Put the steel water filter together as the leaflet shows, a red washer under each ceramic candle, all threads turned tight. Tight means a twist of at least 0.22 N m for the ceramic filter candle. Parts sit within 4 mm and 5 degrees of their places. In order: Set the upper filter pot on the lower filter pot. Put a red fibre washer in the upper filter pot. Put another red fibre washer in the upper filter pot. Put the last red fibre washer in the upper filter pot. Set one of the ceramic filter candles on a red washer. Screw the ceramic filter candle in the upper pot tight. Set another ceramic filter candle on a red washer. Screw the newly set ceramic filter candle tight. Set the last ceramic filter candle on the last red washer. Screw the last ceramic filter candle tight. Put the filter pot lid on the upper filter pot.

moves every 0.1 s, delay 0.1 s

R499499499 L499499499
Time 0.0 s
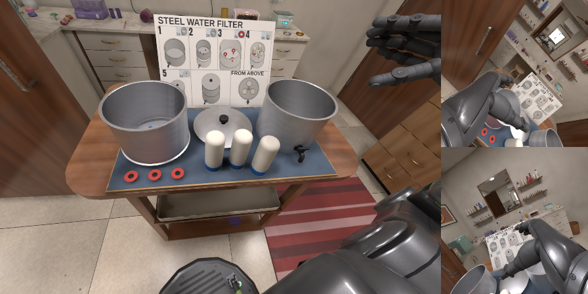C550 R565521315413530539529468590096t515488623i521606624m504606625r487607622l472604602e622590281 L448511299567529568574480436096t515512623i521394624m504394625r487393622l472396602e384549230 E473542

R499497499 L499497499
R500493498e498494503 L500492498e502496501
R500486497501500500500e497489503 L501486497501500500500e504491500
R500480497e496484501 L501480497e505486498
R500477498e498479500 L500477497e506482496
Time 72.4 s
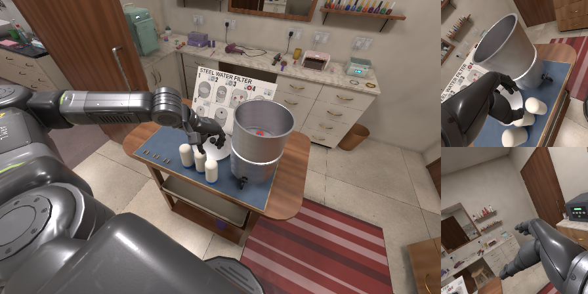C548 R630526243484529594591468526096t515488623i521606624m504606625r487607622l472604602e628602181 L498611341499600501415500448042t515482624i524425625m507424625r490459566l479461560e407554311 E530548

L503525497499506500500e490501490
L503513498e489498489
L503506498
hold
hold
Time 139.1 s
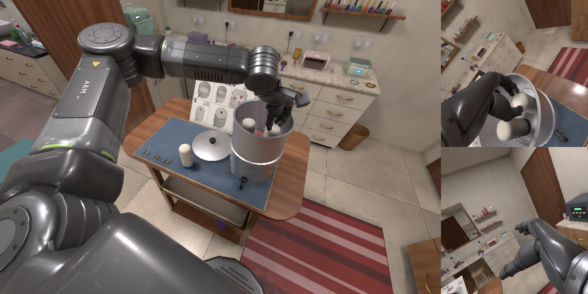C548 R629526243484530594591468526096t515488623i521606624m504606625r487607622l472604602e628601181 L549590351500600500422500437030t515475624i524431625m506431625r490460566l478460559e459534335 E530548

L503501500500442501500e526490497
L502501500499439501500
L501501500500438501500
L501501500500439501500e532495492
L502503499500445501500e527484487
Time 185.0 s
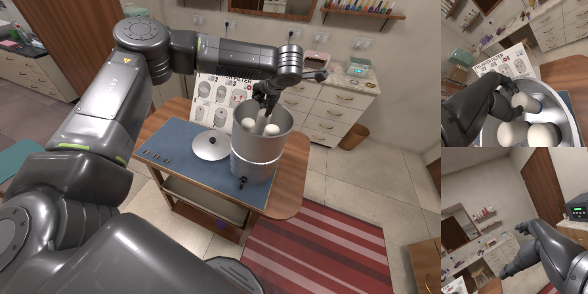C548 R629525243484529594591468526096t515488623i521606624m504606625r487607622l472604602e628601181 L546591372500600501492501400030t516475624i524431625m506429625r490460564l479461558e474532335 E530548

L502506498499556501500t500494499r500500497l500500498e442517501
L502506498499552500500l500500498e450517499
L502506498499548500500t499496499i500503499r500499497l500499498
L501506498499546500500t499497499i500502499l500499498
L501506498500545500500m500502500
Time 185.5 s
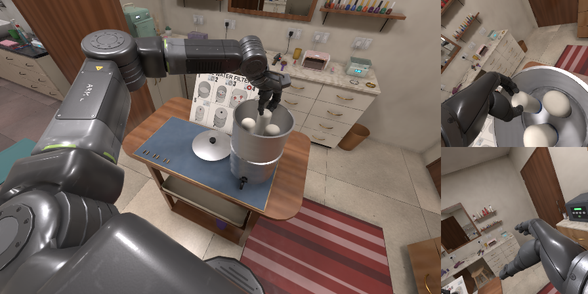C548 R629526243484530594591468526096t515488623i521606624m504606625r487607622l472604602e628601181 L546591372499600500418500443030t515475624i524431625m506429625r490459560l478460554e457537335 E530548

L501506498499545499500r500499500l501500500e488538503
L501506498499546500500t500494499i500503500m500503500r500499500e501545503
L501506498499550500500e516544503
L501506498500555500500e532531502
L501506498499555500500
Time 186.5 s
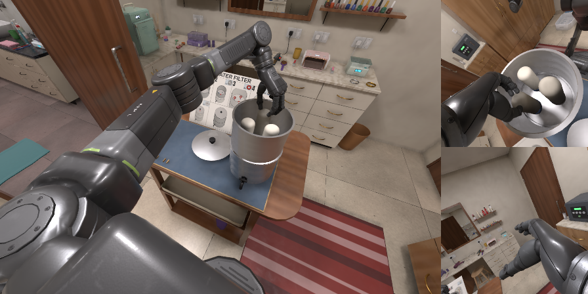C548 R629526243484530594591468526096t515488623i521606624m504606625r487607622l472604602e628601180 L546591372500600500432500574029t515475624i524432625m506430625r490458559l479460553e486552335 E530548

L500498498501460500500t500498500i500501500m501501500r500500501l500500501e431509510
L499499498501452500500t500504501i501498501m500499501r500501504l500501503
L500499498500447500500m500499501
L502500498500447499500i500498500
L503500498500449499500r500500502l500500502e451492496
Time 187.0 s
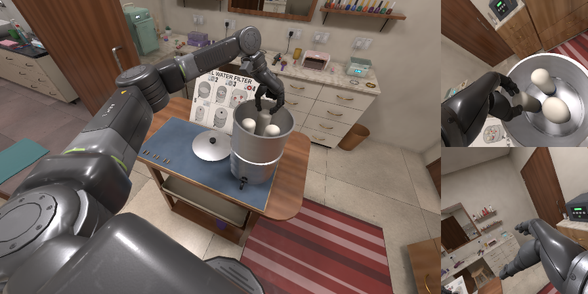C548 R629526243484530594591468526096t515488623i521606624m504606625r487607622l472604602e628601180 L546590372499600500401499510028t515474624i524432625m506430626r490459562l478461556e465554337 E530548

L502500498500451499500r500500502
L502500498500452499500l500500502
L502501498500451500500r500500502l500500502e484488497
L502501498500449500500
L502501498500447500500r500500502e503487499
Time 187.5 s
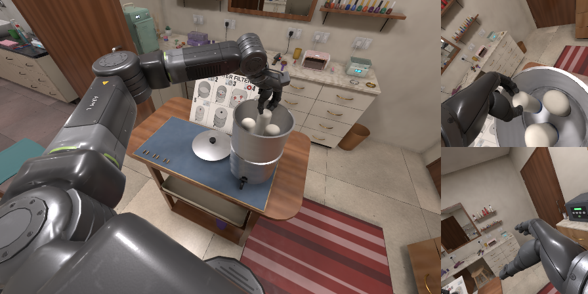C548 R629526243484530594591468526096t515488623i521606624m504606625r487607622l472604602e628601180 L546590372500600500421500439029t515475624i524431625m506430626r490459564l478461558e456547336 E530548

L502501499500445500500l501500501
L503501500500442500500
L503501500499440500500e532498499
L502502500499439501500
L501502499499439501500e536494493
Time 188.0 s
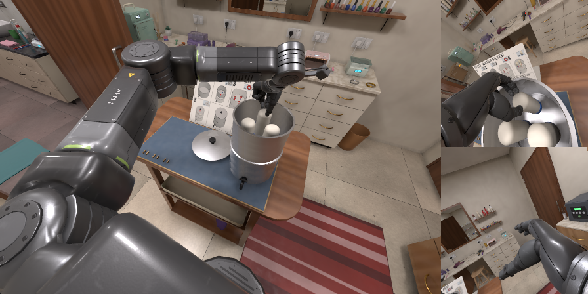C548 R629526243484530594591468526096t515488623i521606624m504606625r487607622l472604602e628601180 L546589372501600500504500400029t515475624i524431625m506430626r490459566l479461560e474542336 E530548

L501503498499439501500e538486489
L501503499500449501500e529482488
L502506499500471501500
L501510500500501501500e481494505
L501509500499531500500e453491514
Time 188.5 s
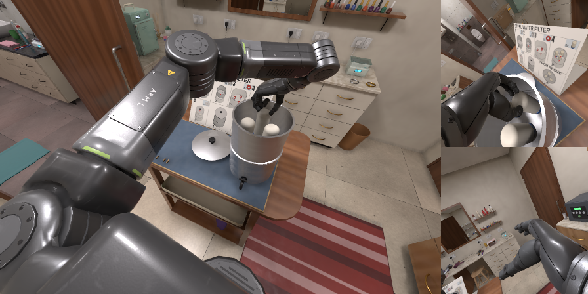C548 R629525243484530594591468526096t515488623i521606624m504606625r487607622l472604602e628601180 L545590372500600501580501440030t515475624i524431625m506430625r490459566l479461560e497537330 E530548

L501507499499552500500e432491518
L501507499499561500500e422499518
L502507499499562500500m500501501
L503507498499562501500
L502507498499561501500
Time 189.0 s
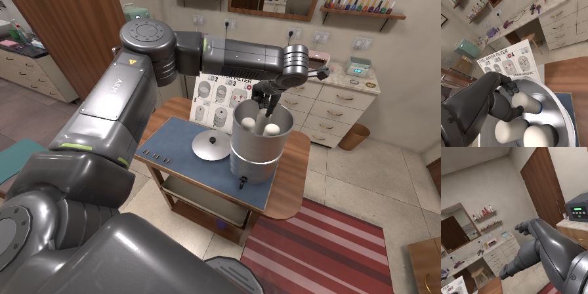C548 R629525243484529594591468526096t515488623i521606624m504606625r487607622l472604602e628601181 L546591372500600501505501400031t516476624i524431625m506430625r490459566l479461560e477533334 E530548

L502507497499559500500t499499500i500500501e433515502
L502507498499555500500
L502507497499550500500t498499500
L501507498499547500500m501503500
L501507498499546500500
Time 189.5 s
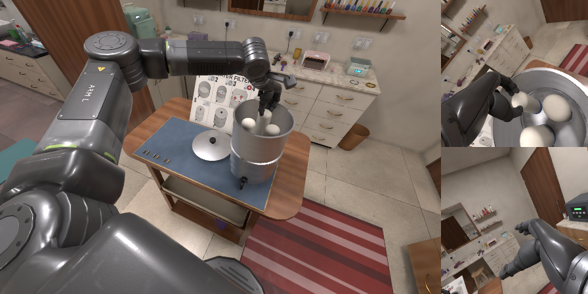C548 R629526243484529594591468526096t515488623i521606624m504606625r487607622l472604602e628601181 L546591372500600500423500436031t515476624i524431626m506429625r490459566l479461560e458538335 E530548

L501507498500545500500t500499500i500500499
Re511481492 L501506498500545500500e494537503
L500506498499547501500m500503500e505539502
L500507498499552501500
L500507498499553500500t501498500m500504500
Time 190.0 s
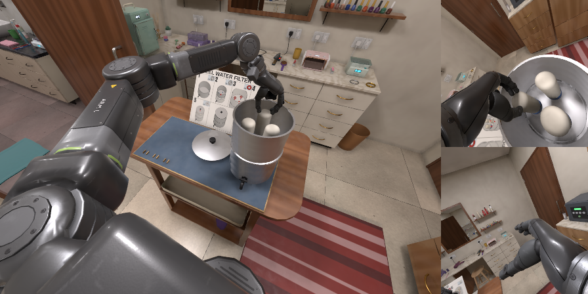C548 R629525243484530594591468526096t515488623i521606624m504606625r487607622l472604602e628601180 L546591372500600500400500508031t514476624i524431625m506429625r490459566l479461560e460550337 E530548

L500507498499552500500
L500507499500549501500
L500506498500536501500
L499506498500518501500
hold
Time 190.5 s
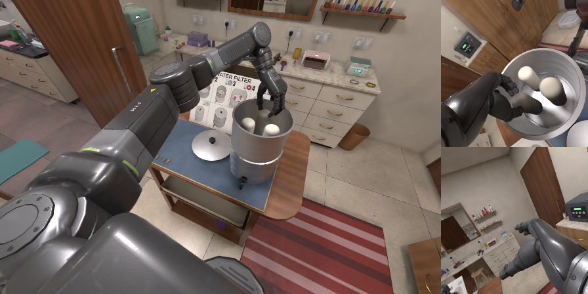C548 R629526243484530594591468526096t515488623i521606624m504606625r487607622l472604602e628601180 L546591372500600500430500572031t515477625i524431625m506431625r490459566l479461560e485552335 E530548

Lt501496499
hold
Lt501496499
L499505499
L500500499t501495499
L500496500500495500500
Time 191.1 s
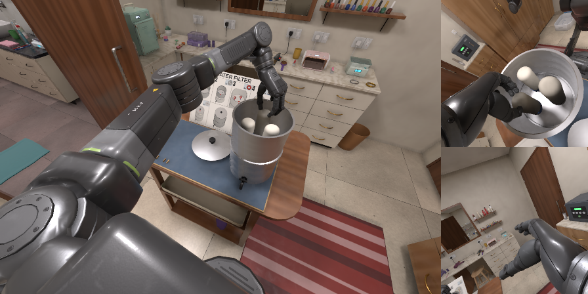C548 R629525243484530594591468526096t515488623i521606624m504606625r487607622l472604602e628601180 L546591372500600500433500574031t514477624i524431625m506431626r490459566l479461560e486552335 E530548

L500496500501479500500t502495500e454503509
L500498499501464500500m500502499e434506510
L499500498500454500500t500502501m500499500
L500500498500448499500t499503500m500498499e430502502
L501500498500447499500t499504500m500498500
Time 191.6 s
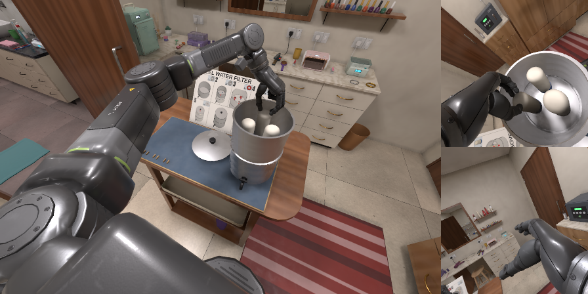C548 R629526243484530594591468526096t515488623i521606624m504606625r487607622l472604602e628601180 L546590372499600500405499532026t516473624i524431625m507432625r490459566l479461560e471552337 E530548

L502500498500450499500m500499500
L502499498500452500500
L502500498500453500500e471486495
L502501498500453500500
L502501498500452500500e490494498
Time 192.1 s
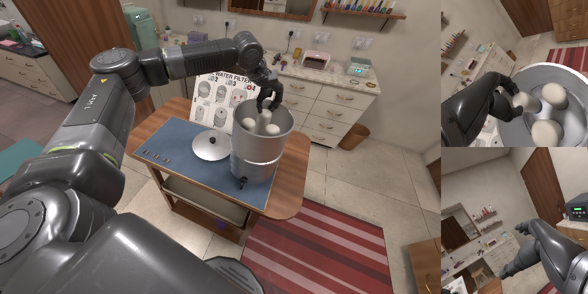C548 R629525243484530594591468526096t515488623i521606624m504606625r487607622l472604602e628601180 L546590372499600500413499450030t515476624i524431625m507431625r490459566l479461560e456546336 E530548

L502501498500449500500
L502501499500446500500
L503501499500443500500e520493500
L503501500500441500500
L502501500500439501500
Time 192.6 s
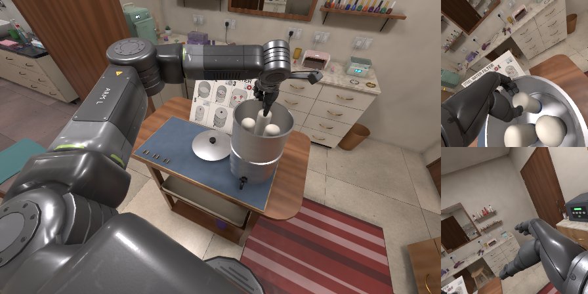C548 R629526243484530594591468526096t515488623i521606624m504606625r487607622l472604602e628601180 L546590371501600500486500401030t515476624i524431625m507431625r490459566l479461560e467541336 E530548

L501502500500439501500e535501495
L501502499499439501500e538492491
L501502498499442501500e536487488
L502505498500461501500e519489492
L502510499500487501500e494493500
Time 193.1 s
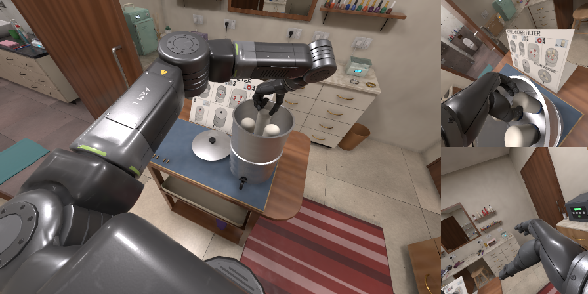C548 R629525243484530594591468526096t515488623i521606624m504606625r487607622l472604602e628601180 L546590371500600500576500435030t515476624i524431625m507431625r490459566l479461560e493537331 E530548

L501509500500520500500e464488510
L501508500499545500500e440488516
L501507499498559500500e426496519
L502506499498562500500t500499500e422501516
L502506498499562500500t499498500
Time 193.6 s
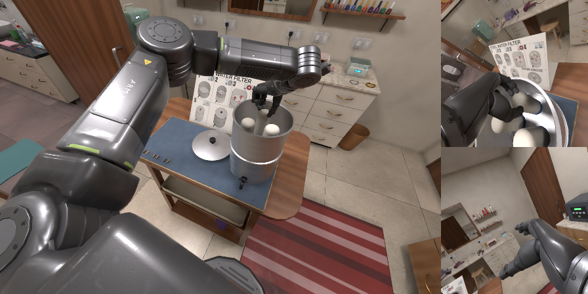C548 R629525243484529594591468526096t515488623i521606624m504606625r487607622l472604602e628601181 L546591372500600500533500406032t516477624i524431625m506430625r490459566l479461560e485532333 E530548

L502506498499562500500m500502500
L502506497500560500500m500502501
L502506498500557500500e440517501
L502506498500552500500i500500501m500503501
L502506498499549500500t498498500
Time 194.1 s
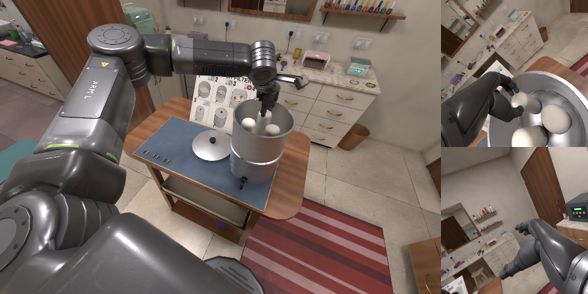C548 R629525243484529594591468526096t515488623i521606624m504606625r487607622l472604602e628601181 L546591372500600501439500421031t516476624i524430625m506430626r490459566l479461560e461535335 E530548

L502506498499546500500m500503500
L501506498499545500500
L501506498499544500500t500497500i500500499m501503499e489536503
L501506498500546501500e501545503
L500506499500551501500m501504499e518544504
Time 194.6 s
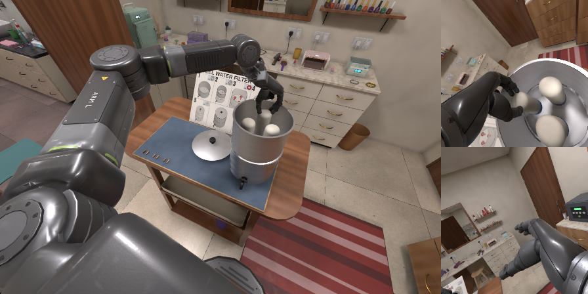C548 R629526243484530594591468526096t515488623i521606624m504606625r487607622l472604602e628601181 L546591372500600500401500484031t514477625i524431625m506430626r490459566l479461560e457544336 E530548

L500506499499556500500e532532501
L500506498499555500500t500497499e541514499
L500506499499551500500e548499495
L500503499500541500500t500496499m500505499e543495493
L500498498500523500500
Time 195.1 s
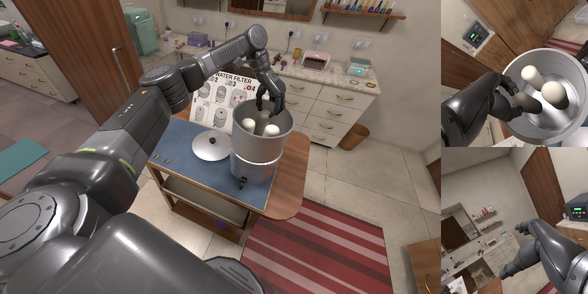C548 R629526243484530594591468526096t515488623i521606624m504606625r487607622l472604602e628601180 L546592372500600500420500560031t515476624i524430625m507430625r490459566l479461560e478554336 E530548

L499496499500501501500
L499496499500477501500
L499499499501461500500t500499500m500499500
L499500498501451500500t500502500e425508506
L500500499501446500500m499498500
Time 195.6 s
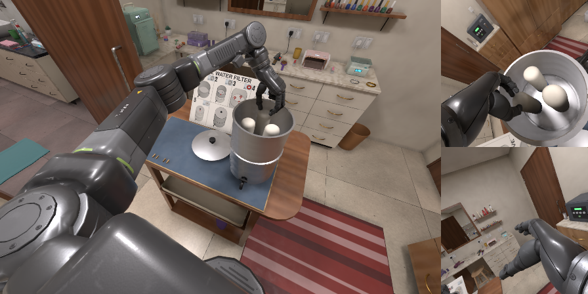C548 R629525243484530594591468526096t515488623i521606624m504606625r487607622l472604602e628601180 L546590372499600500415499553026t515473624i524430625m507433625r490459566l479461560e475554337 E530548

L502500498500446499500t500502500
L503500498500449499500
L503500498500451499500e463490496
L502500498500452500500
Re511481494 L501501498500451500500e484501498
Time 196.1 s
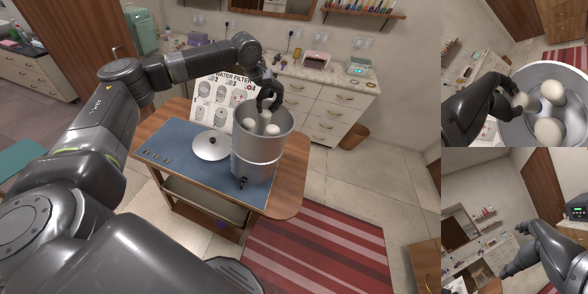C548 R629525243484530594591468526096t515488623i521606624m504606625r487607622l472604602e628601180 L546590372499600500408499460029t514475624i524430625m506431625r490459566l479461560e457551336 E530548

Re511480494 L502501498500448500500e496513500
L502503499500449500500
L502506500500467500500
L502511499500491500500
L501510499500520500500
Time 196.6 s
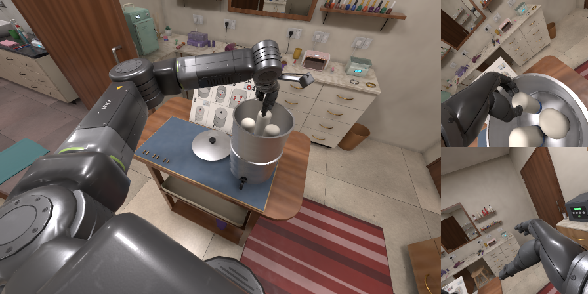C548 R629526243484530594591468526096t515488623i521606624m504606625r487607622l472604602e628601181 L546591372500600500457500410029t514475624i524430625m506431625r490459566l479461560e462551337 E530548

L500507499499541501500m501500501
L500506499499551501500
L501506499499551501500t500500501
L502507499499549500500
L502507498499549500500
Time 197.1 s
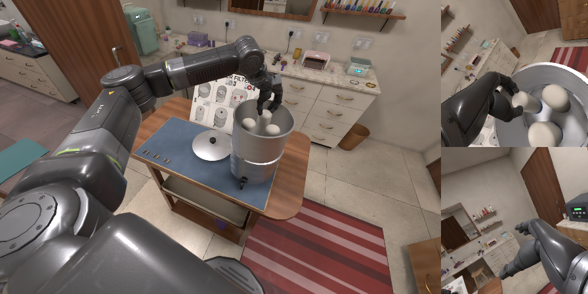C548 R629525243484530594591468526096t515488623i521606624m504606625r487607622l472604602e629601181 L546591372499600501409500458031t515476624i524430625m506430625r490459566l479461560e457555337 E530548

L501506498499550500500
L501506498499553501500
L501506498499555501500m501502501e534503500
L501506498499554500500e543495499
L500506499499549500500t501499499e547489495
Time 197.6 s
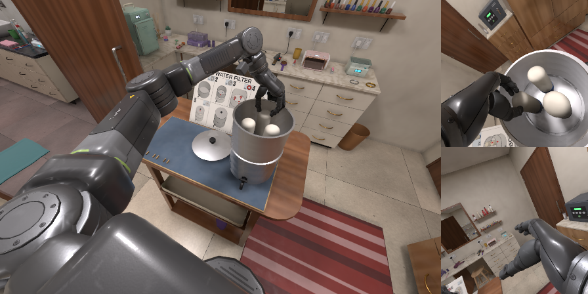C548 R629526243484530594591468526096t515488623i521606624m504606625r487607622l472604602e628601181 L546591372500600501410499543031t515476625i524430625m507430625r490459566l479461560e469557337 E530548

L500506498499535500500m500503500e535492494
hold
Lt500498499
L498505500500501501500t500496499
hold
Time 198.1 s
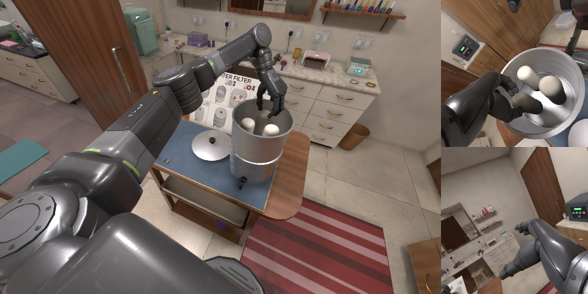C548 R629526243484530594591468526096t515488623i521606624m504606625r487607622l472604602e628601181 L546592372501600500433500574032t515477624i524430625m506431625r490459566l479461560e486553335 E530548

hold
L500495499t500499500i500498500m500500501
L500486499500498501500t500506500i500492500m500493500
L501486499500483500500t500511500i500489500m500488499
L501493499500467500500m500490499
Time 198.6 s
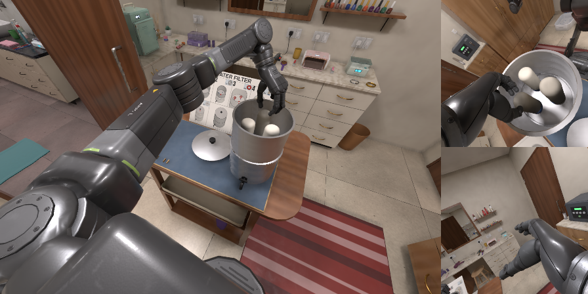C548 R629526243484530594591468526096t515488623i521606624m504606625r487607622l472604602e628601180 L546588372499600500431500573037t515479624i524426625m506427626r490459566l479461560e487552334 E530548

L499499498500456500500e428511509
L500500498500450499500
L501504497500451499500
L502513497500469499500
L502521498
